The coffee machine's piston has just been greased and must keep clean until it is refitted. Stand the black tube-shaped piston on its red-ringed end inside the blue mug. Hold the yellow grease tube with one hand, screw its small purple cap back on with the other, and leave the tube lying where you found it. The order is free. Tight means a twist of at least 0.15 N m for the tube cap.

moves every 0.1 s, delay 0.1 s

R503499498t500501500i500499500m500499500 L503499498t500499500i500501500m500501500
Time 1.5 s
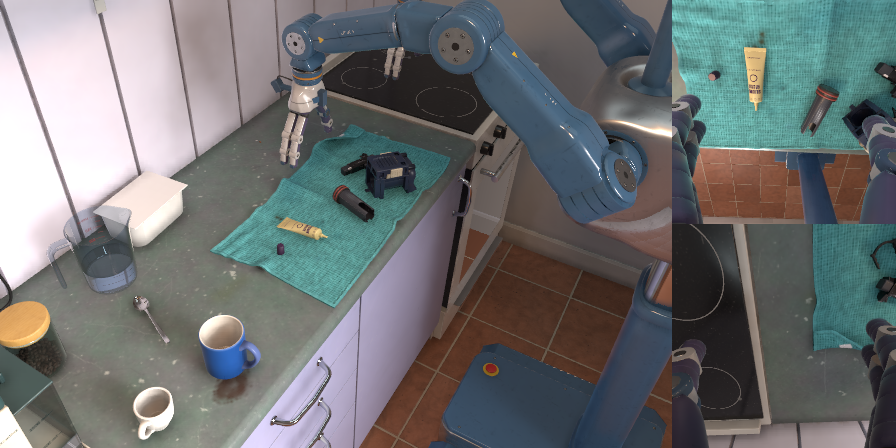C541 R542685620500600500448500415126t500425646i512574647m488574647e613605576 L483685525500600500552500585126t500575645i512426647m488426647e555605480

R500497501501499501500t500512500i500488500m500488500 L501501498t500488500i500512500m500512500
R499499503503498501500 L500508495i500512500m500512500
R496499507506496502500t500511499i500489499m500489499 L499519491499500500500t500489500i500511500m500511500
R492499512510493503500t500507499i500490499m500490499 L496528487498500500500t500493499i500511499m500511499
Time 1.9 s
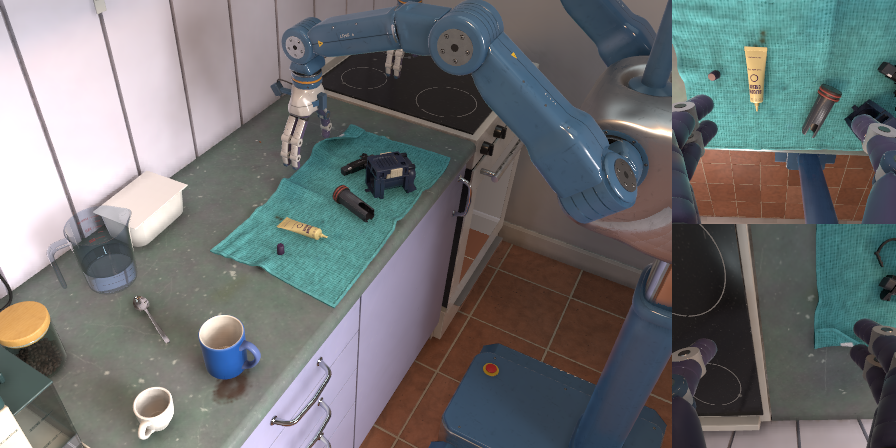C541 R540684623498600504450503413107t500437646i512561647m488561647e613606576 L482688523500600500552500585108t500563646i512438647m488438647e553607480

R489498516512491504500t500506500i500489500m500489500 L496537484498500499500t500494500i500511500m500511500
R487499518514490505500t500506500i500488500m500488500 L495544484498499499500t500494500i500511500m500511500
R487499519514490505500t500506500i500488500m500488500 L496544486t500494500i500512500m500512500
R487499520514490506500t500507500i500488500m500488500 L498542489499500500500t500493500i500512500m500512500
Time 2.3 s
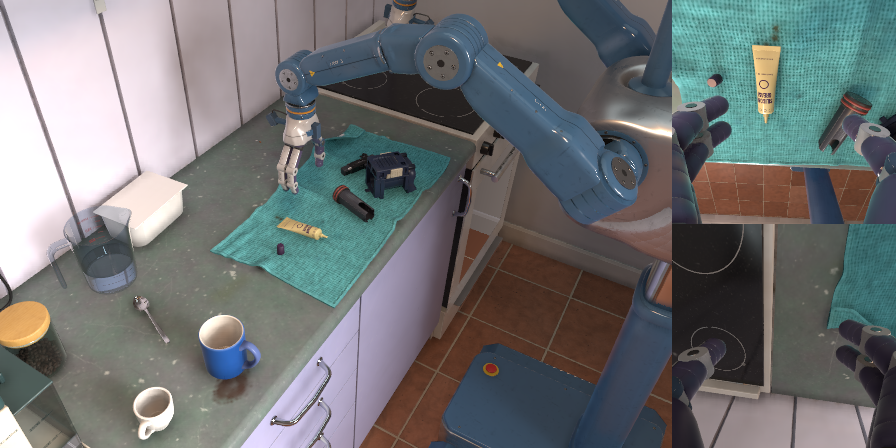C541 R535684630492598519460514409089t500443646i512550647m488550647e612607576 L479703518502600497552502585091t500557646i512449647m488449647e549612480

R487498520515490506500t500508500i500489500m500489500 L500533491t500492500i500505500m500505500
R488498520515490506500t500509500i500495500m500495500 L501523494t500491500i500505500m500505500
R488498520515490505500t500509500i500495500m500495500 L502511496t500491500
R488498521515490505500t500509500 L502504497t500502500i500501500m500501500
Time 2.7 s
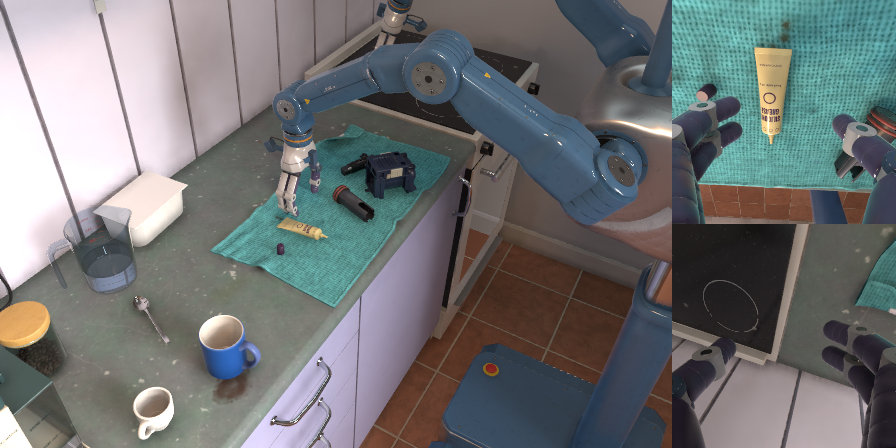C541 R527684640480590538473532409068t500454646i512539647m488539647e611608576 L478716516502600496552502585071t500546646i512458647m488458647e544619480

R488498520514490505500t500498500i500499500m500499500 Lt500495500i500507500m500507500
R490499518513491505500t500506499i500493499m500493499 Lt500497500i500501500m500501500
R492499514511493504500t500504500i500499500m500499500
R496499509508495503500t500509499i500495499m500495499 Lt500498500i500501500m500501500
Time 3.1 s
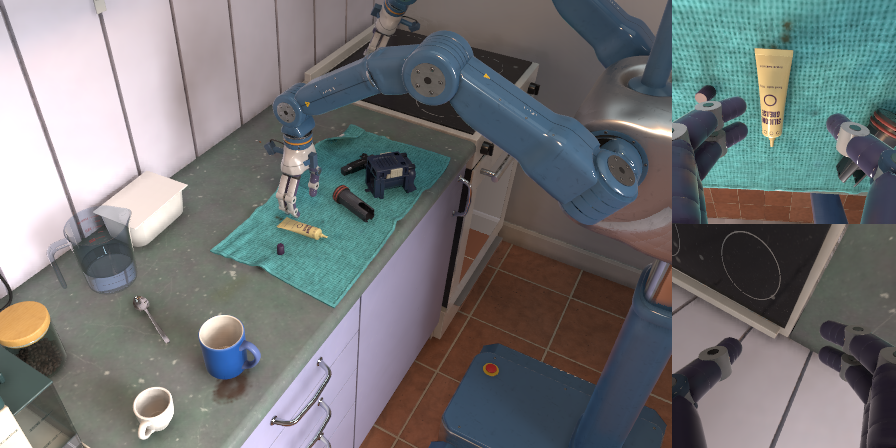C541 R521683649469581550482546413058t500460645i512534646m488534646e610610577 L478716516502600496552502585065t500543646i512461647m488461647e544619480

R499499504505497502500t500502500i500503500m500503500 Lt500498500i500499500m500499500
hold
hold
hold
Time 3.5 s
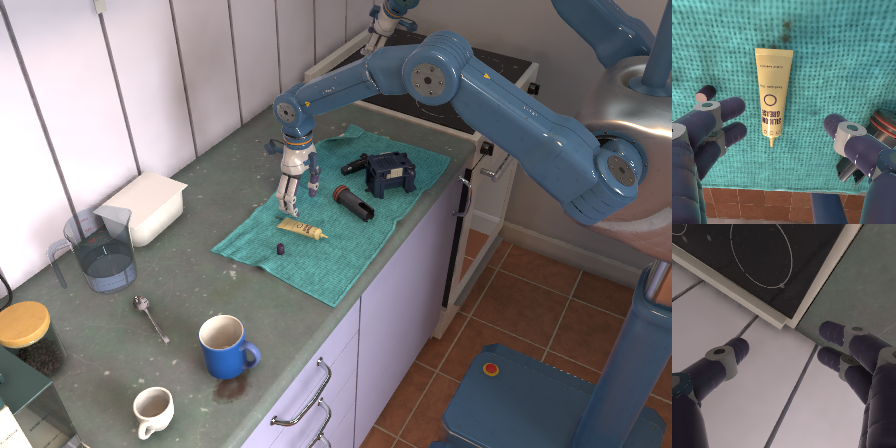C541 R520683650466578552484550415058t500462645i512537646m488537646e610610577 L478716516502600496552502585064t500541646i512461647m488461647e544619480

hold
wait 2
R505498498 L503498498
hold
R504498499
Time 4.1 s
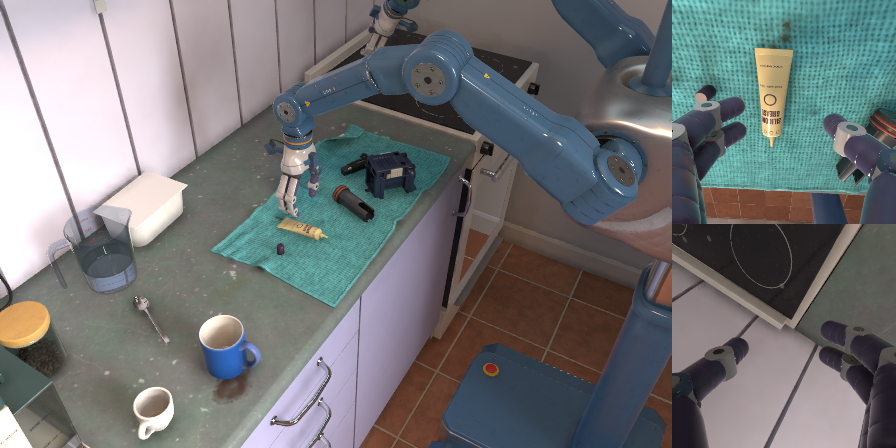C541 R520683650466579552484550415058t500462645i512537646m488537646e610609577 L478716516502600496552502585064t500541646i512461647m488461647e544619480

R503498499
hold
hold
R501498499502499501500
R496496501505496502500
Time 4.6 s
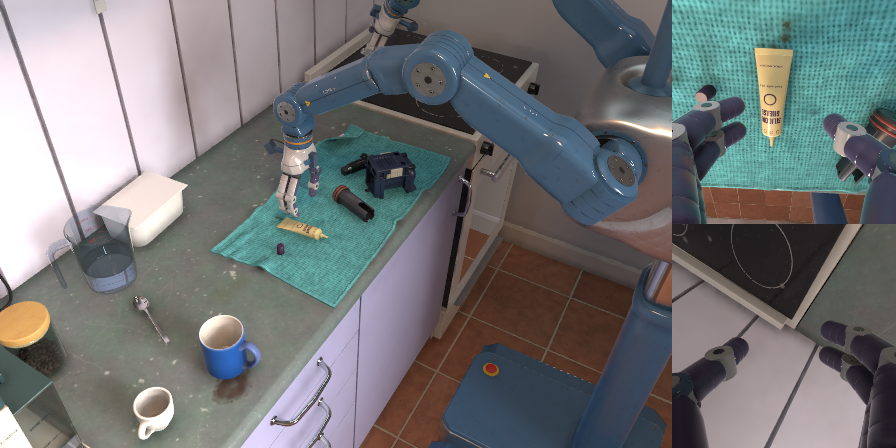C541 R520683650466578552484550415058t500462645i512537646m488537646e610610577 L478716516502600496552502585064t500541646i512461647m488461647e544619480

R489493502509492502500
R481491502513487503500
R474489499517482505500
R468487493520477505500
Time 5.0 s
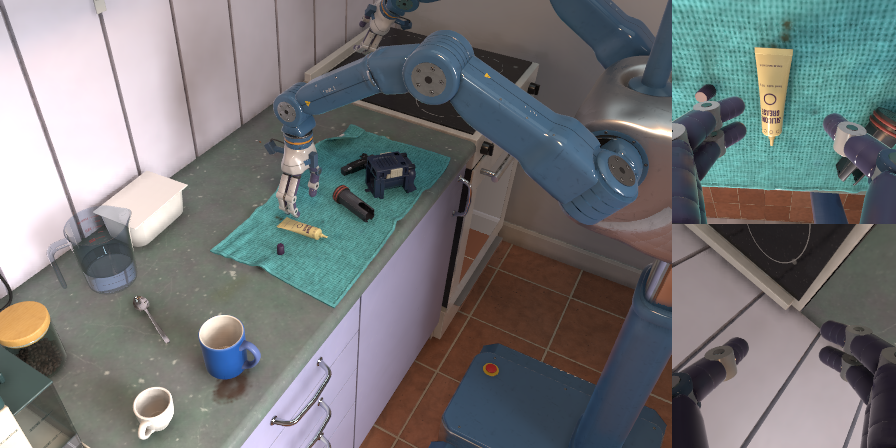C541 R513680652456569557494561421058t500462645i512537646m488537646e609611577 L478716516502600496552502585064t500541646i512461647m488461647e544619480

R464486483521472505500
R462488468522467506500
R463493455522462506500
R464496444523458507500
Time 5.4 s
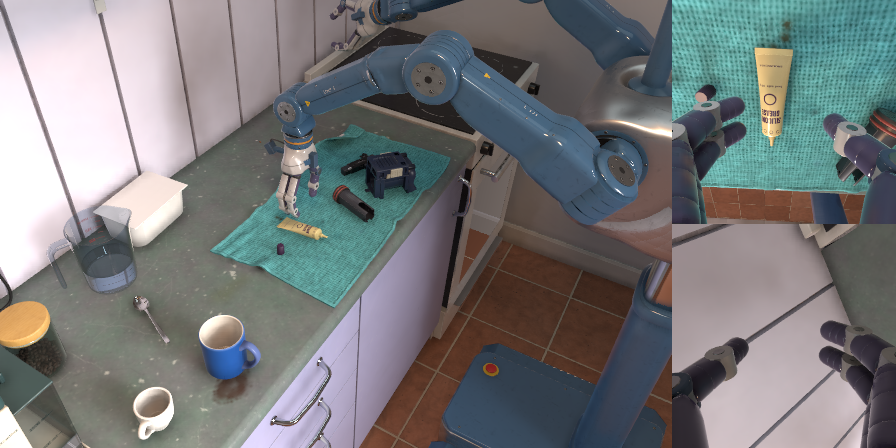C541 R492673642425547546521583449058t500462645i512537646m488537646e606614575 L478716516502600497552502585064t500541646i512461647m488461647e544619480

R471501434521457507500
R482510426518455506500
R496517424514454503500
R510523424510454501500
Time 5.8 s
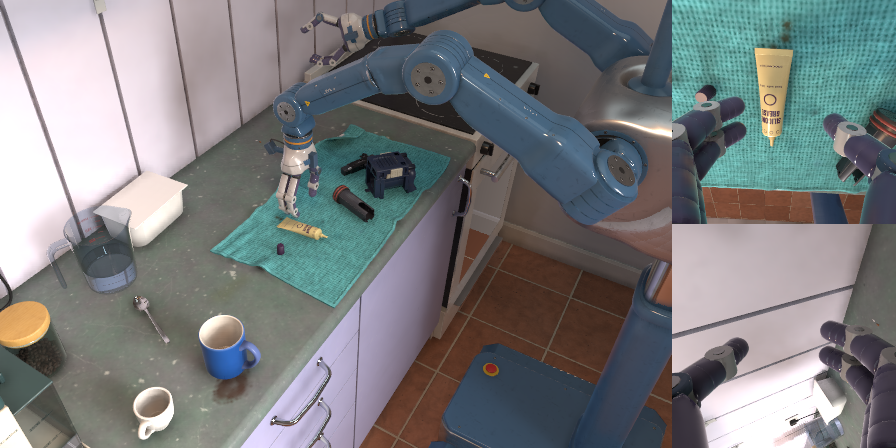C541 R480675615406534504533594491058t500462645i512537646m488537646e603618575 L478716516502600497552502585064t500541646i512461647m488461647e544619480

R523529426507454498500
R534530432504457495500
R541530441502460493500
R545528450500465492500 L503499498
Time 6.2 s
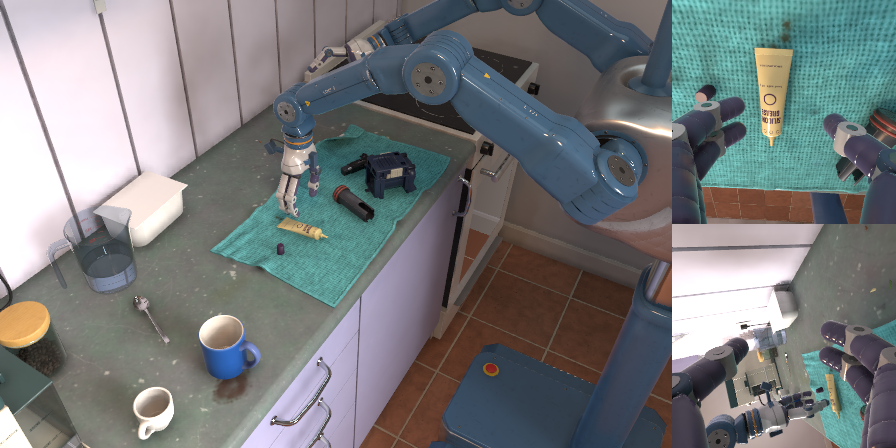C541 R490686587420540455535592519058t500462645i512537646m488537646e602621577 L478716516502600496552502585064t500541646i512461647m488461647e544619480

R546526459499470492500
R541521469498476492500
R535517477498481493500
R525511485498488495500
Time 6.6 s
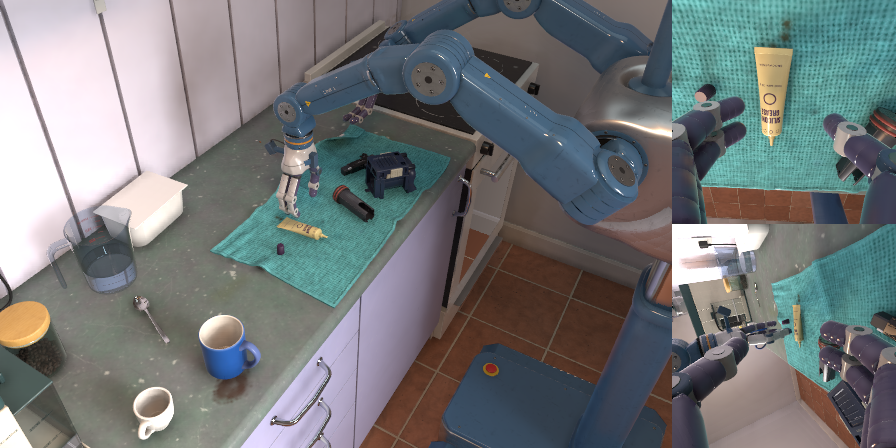C541 R506694574445546431535589531058t500462645i512537646m488537646e602623578 L478716516502600496552502585064t500541646i512461647m488461647e544618480

R515505492499494497500
R507501496
hold
hold
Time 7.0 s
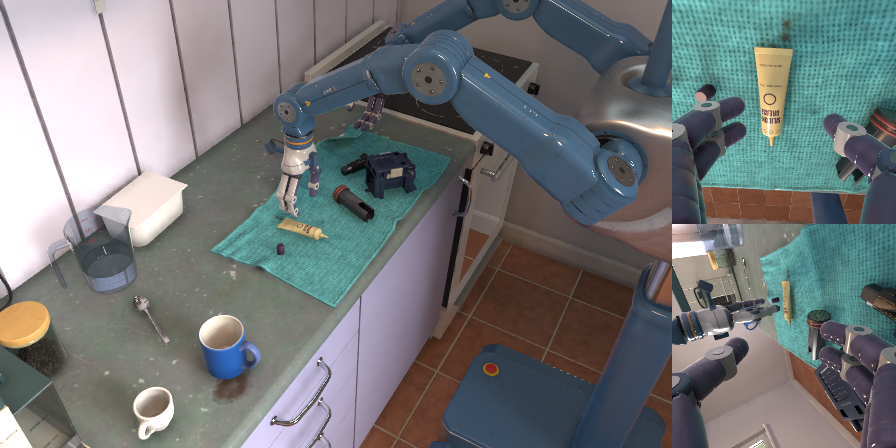C541 R509696573450547427535588532058t500462645i512537646m488537646e602623579 L478716516502600496552502585064t500541646i512461647m488461647e544618480

hold
L503499497t500499500i500501500m500501500
L505502494t500495500i500505500m500505500
L508507489
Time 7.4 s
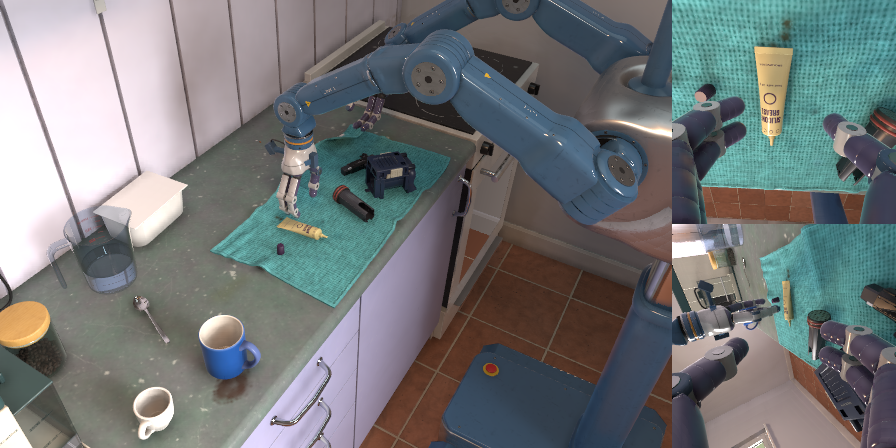C541 R509696573450547427535588532058t500462645i512537646m488537646e602623579 L479717515502600496552502585062t500540646i512461647m488461647e544618480

L511516484501500499500t500495500i500505500m500505500
L512523482t500495500i500505500m500505500
L510528484t500495500i500505500m500505500
L507526490t500495500i500505500m500505500
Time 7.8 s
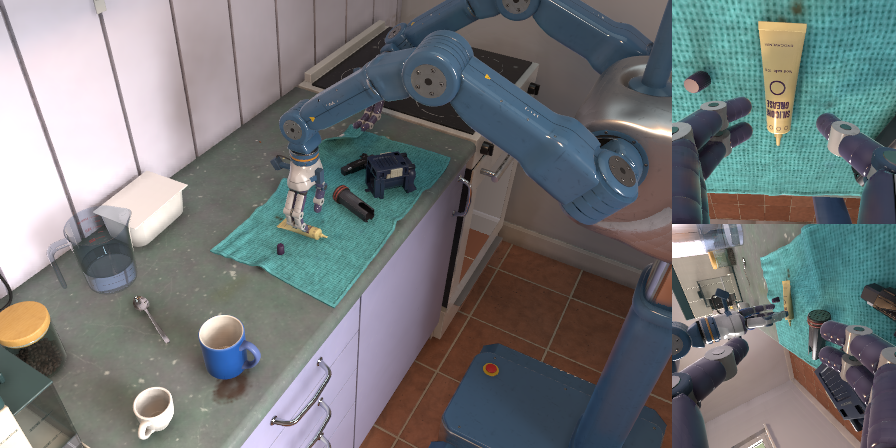C541 R509696573450547427535588532058t500462645i512537646m488537646e602624579 L483726509503600497552501585049t500534646i512467647m488467647e543618477

L504518495t500494500i500505500m500505500
L503510498500500500500t500494500i500505500m500505500
L502503499t500494500i500505500m500505500
Lt500494500i500505500m500505500
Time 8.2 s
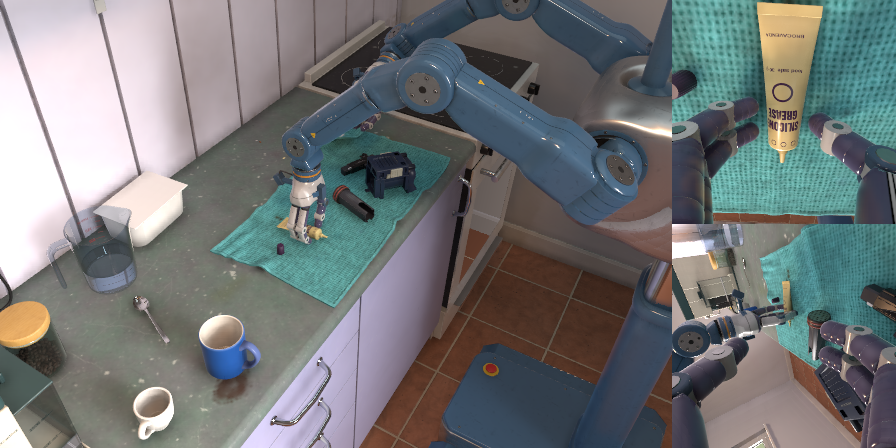C541 R509696573450547427535588532058t500462645i512537646m488537646e602623579 L483731508504600497552500585039t500528646i512472647m488472647e542621477

Lt500494500i500505500m500505500
L502499498t500494500i500505500m500505500
Lt500494500i500505500m500505500
Lt500494500i500505500m500505500
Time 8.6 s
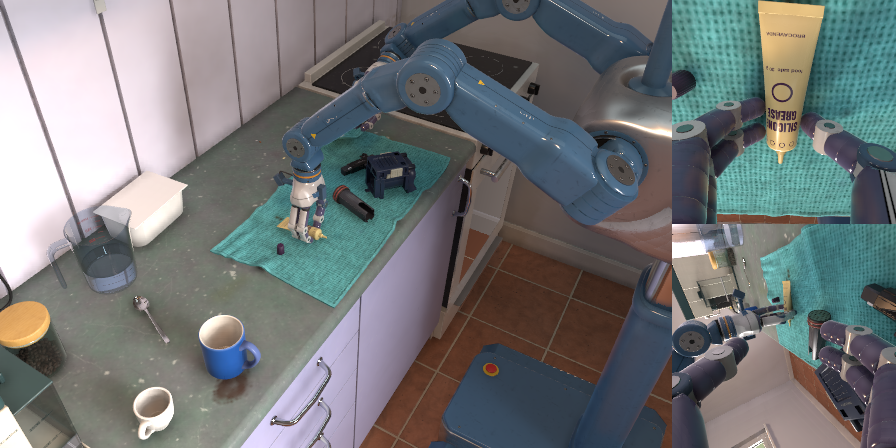C541 R509696573450547427535588532058t500462645i512537646m488537646e602623579 L483731508503600498552500585026t500521646i512478647m488478647e541621477

Lt500498500i500501500m500501500
Lt500494498i500504499m500503499
Lt500490496i500507498m500507498
Lt500488495i500510497m500509497
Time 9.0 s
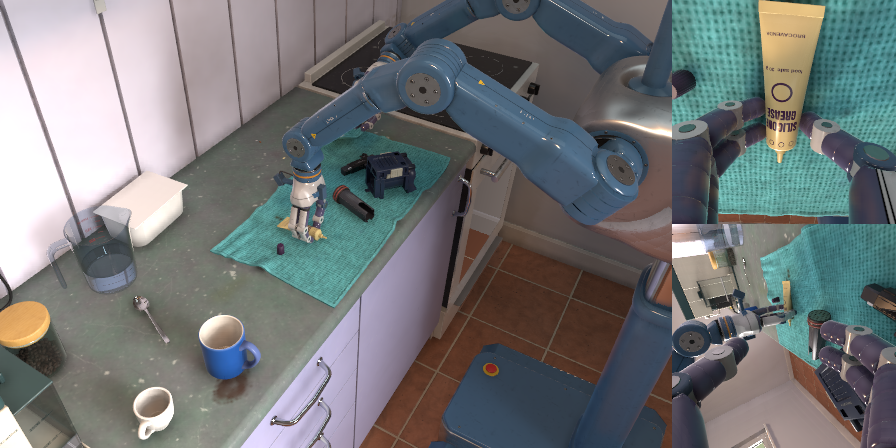C541 R509696573450547427535588532058t500462645i512537646m488537646e602623579 L483731508503600498552500585024t500520646i512478647m488479647e541621477

hold
Lt500488496i500512497m500510497
Li500511496
hold
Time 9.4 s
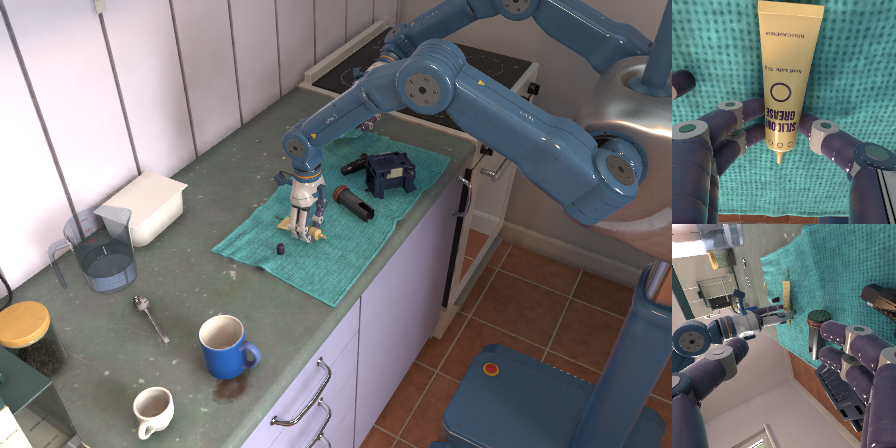C541 R509696573450547427535588532058t500462645i512537646m488537646e602623579 L483731508503600498552500585023t500519646i512478647m488479647e541621477

L502498498
L503492500
L504485502501500500500
L506474508502500498500
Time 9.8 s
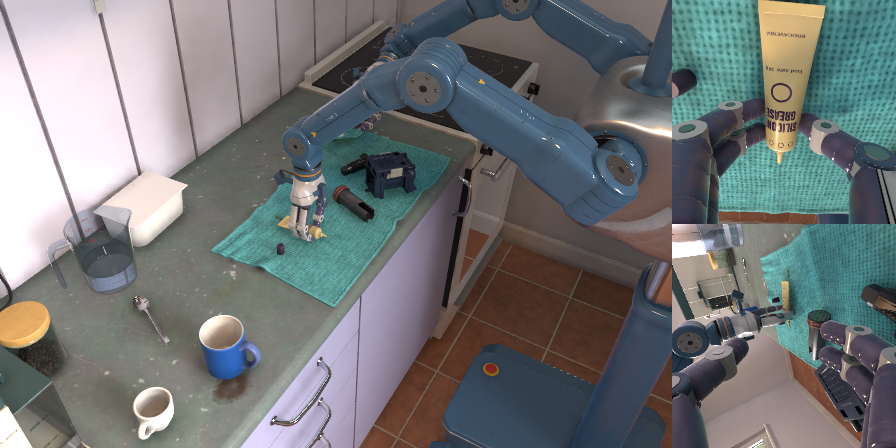C541 R509696573450547427536588532058t500462645i512537646m488537646e602623579 L484729509504600498553500585023t500519646i512478647m488479647e542619477

L509466513503501496500
L513461521505502494500
L517463526506502492500
L519467532508502491500
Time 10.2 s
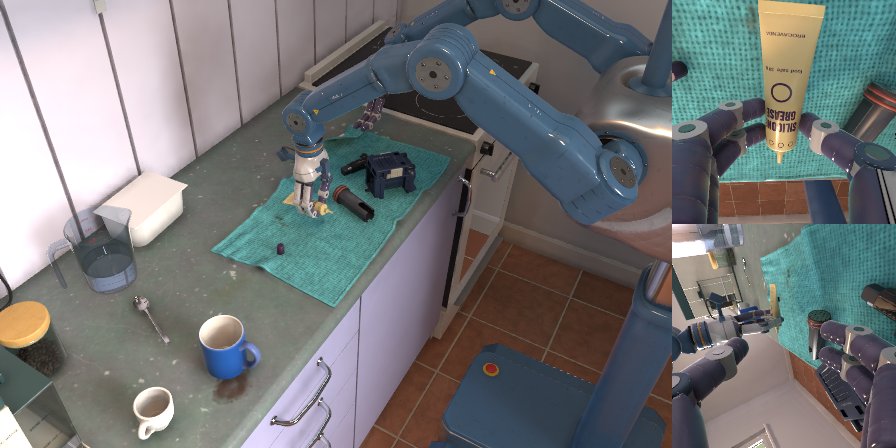C541 R509696573450547427535588532058t500462645i512537646m488537646e602624579 L488715517511599504554491584023t500519646i512478647m488479647e546614478

L520471536509502490500
L522477539509502490500
L524483540508503490500
L527487541508503489500
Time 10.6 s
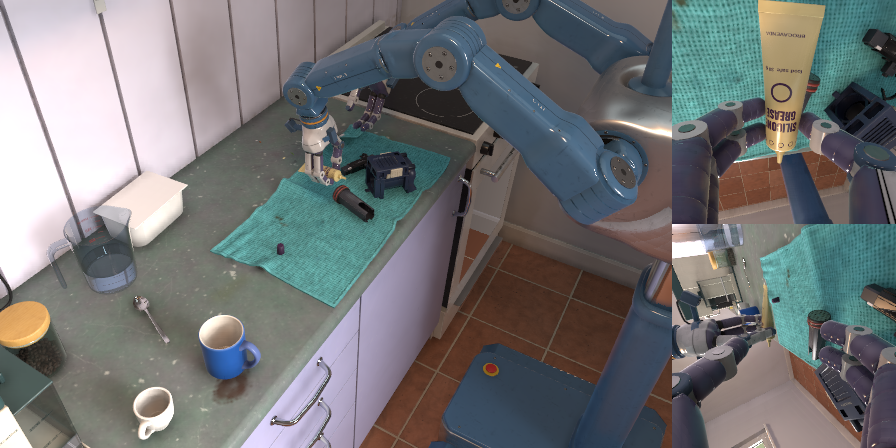C541 R509696573450547427535588532058t500462645i512537646m488537646e602623579 L496705534525596514554474580023t500519646i512478647m488479647e549614484

L528490541508502488500
L528493538508502488500
L527495533507502489500
L523498522505501492500
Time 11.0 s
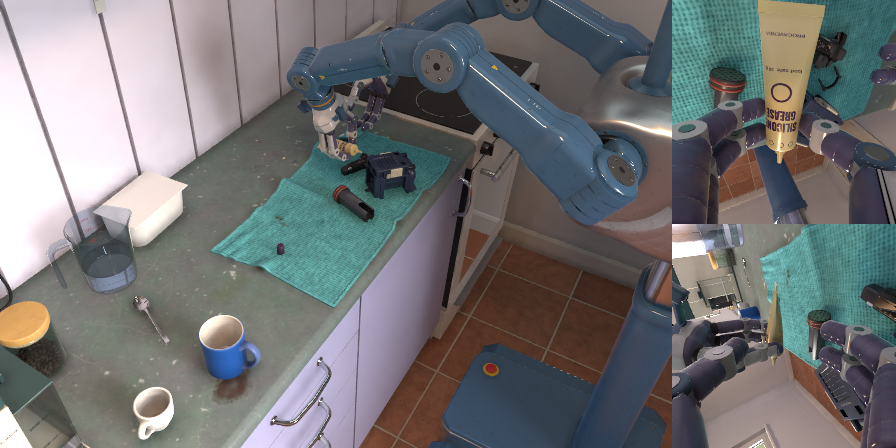C541 R509696573450547427535588532058t500462645i512537646m488537646e602623579 L504701549537590522552460575023t500519646i512478647m488479647e550619490

L519501512503501493500
L515503502
hold
hold
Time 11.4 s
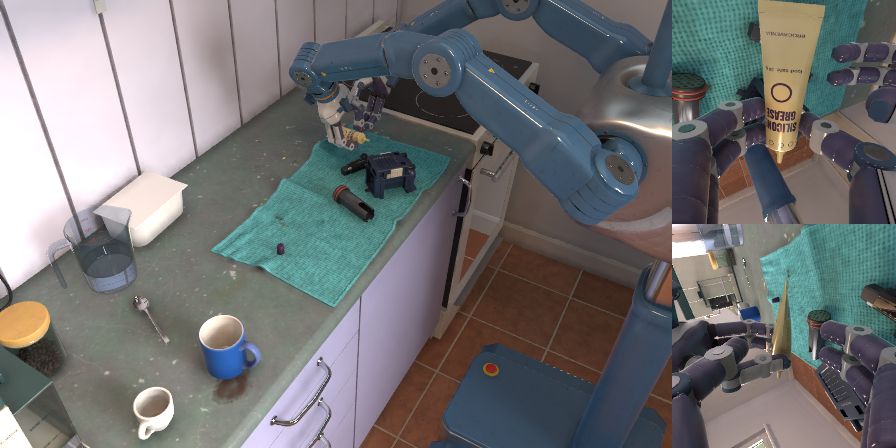C541 R509696573450547427535588532058t500462645i512537646m488537646e602623579 L508699556542587525551454573023t500519646i512478647m488479647e550623493

hold
R501500495t500505500i500495500m500495500 L509505494
R499502492
R496505488500501501500t500505500 L510506493
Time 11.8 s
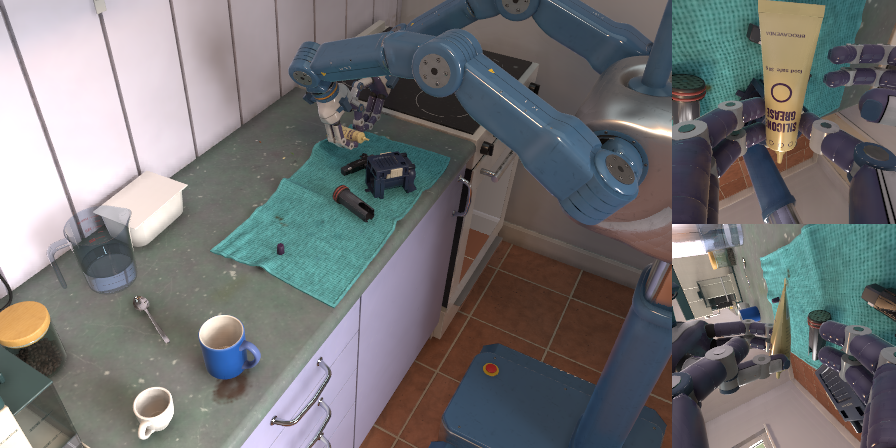C541 R508697572450547427535588532052t500465645i512534646m488534646e601624578 L507699557542587526551454572023t500519646i512478647m488479647e550623493

R494508484t500505500i500495500m500495500
R493509481500501502500t500505500
R493507482500501502500t500505500i500496500m500496500
R495506486500502501500t500505500i500496500m500496500
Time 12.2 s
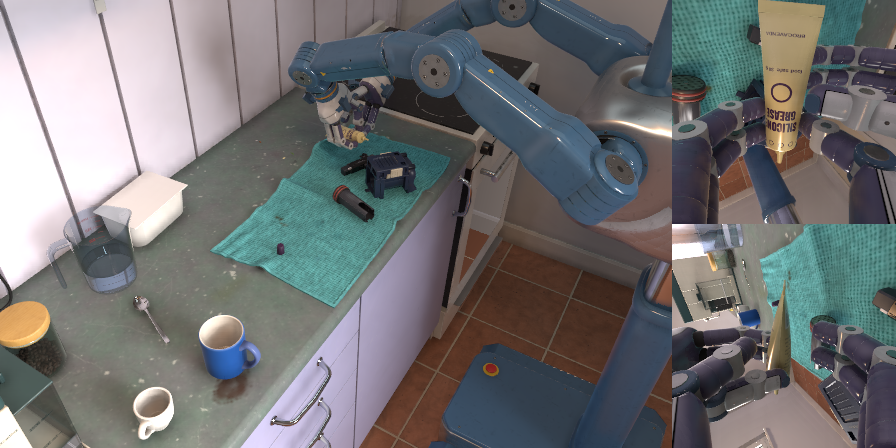C541 R504701566448546428534588532042t500470645i512530646m488530646e598626574 L507699556542587526551454572023t500519646i512478647m488479647e550623493

R498504490t500505500i500496500m500496500
R500501494t500505500i500496500m500496500
Rt500505500i500496500m500496500
R503498498t500505500i500496500m500496500
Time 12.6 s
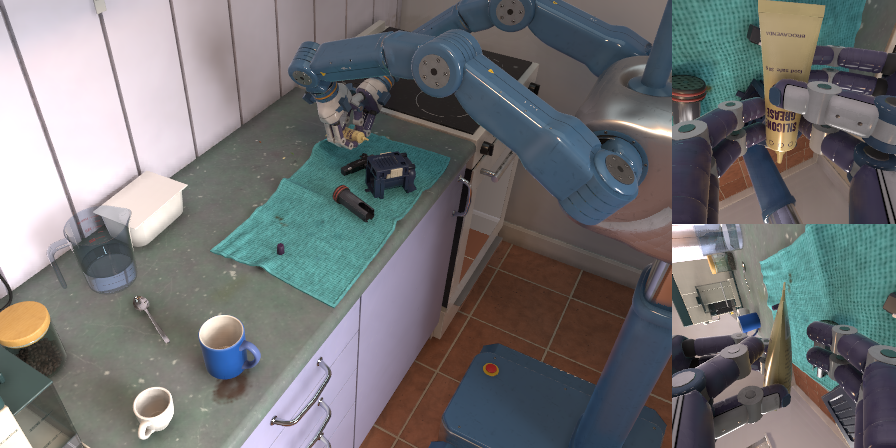C541 R503702564447546429535588531033t500475645i512526646m488526646e597627573 L507699556542587526551454572023t500519646i512478647m488479647e550623493

Rt500504500i500496500m500496500
Rt500504500i500496500m500496500
Rt500504500i500496500m500496500
Rt500499500i500496500m500496500
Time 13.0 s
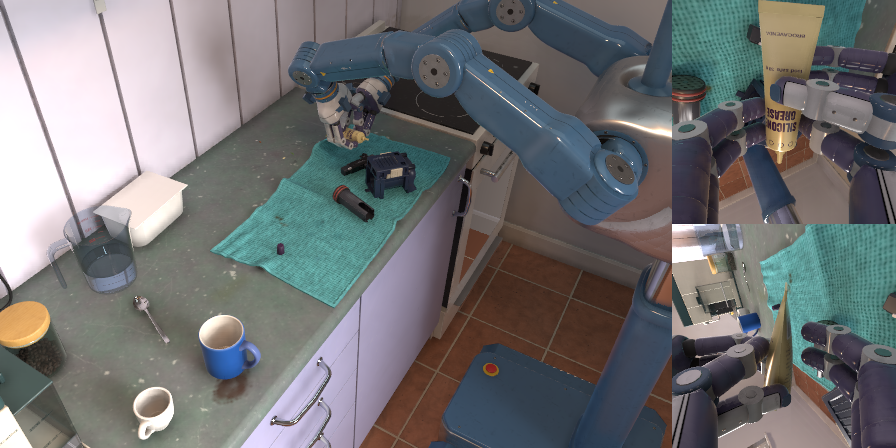C541 R503702564447546429535588531023t500481645i512521646m488521646e597627573 L507699556542587526551454572023t500519646i512478647m488479647e550623493

Rt500501500i500501500m500501500
Rt500507498i500497499m500497499
Rt500517493i500490496m500490496
Rt500525488i500482493m500482493
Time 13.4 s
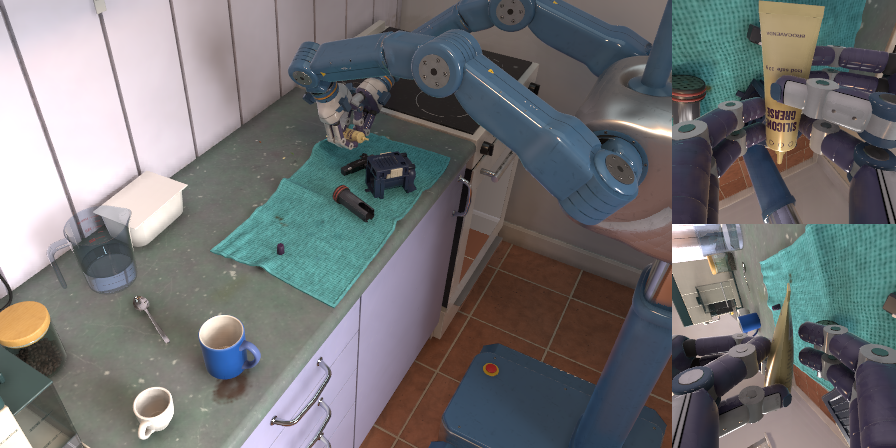C541 R503702564447546429535588531019t500483645i512519646m488519646e598627573 L507699556542587526551454572023t500520646i512479647m488480647e550623493

Rt500523488i500483494m500484494
Ri500483494m500485495
Rt500522489 L510505492499499498500
hold
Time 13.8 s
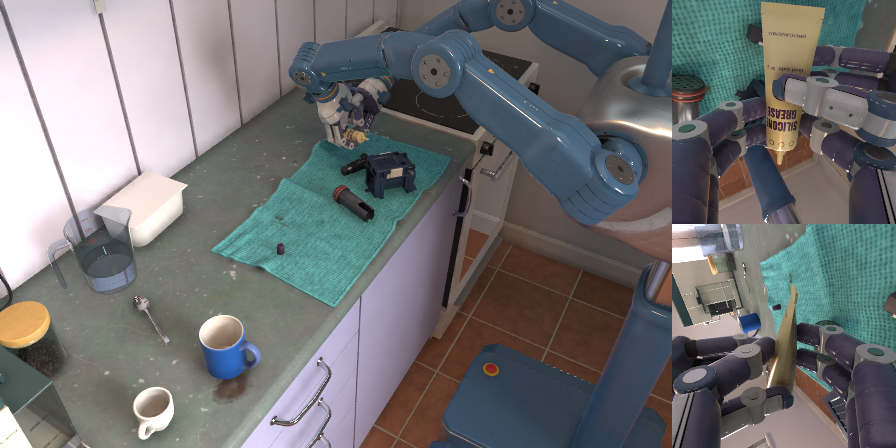C541 R503702564447546429535588531012t500486644i512516645m488515645e597627573 L507699557542587526551454572023t500520646i512479647m488480647e550623493

hold
L510505493t500490497i500507499m500507498
L510505493t500497499i500502499m500502499
Lt500501500i500499500m500499500
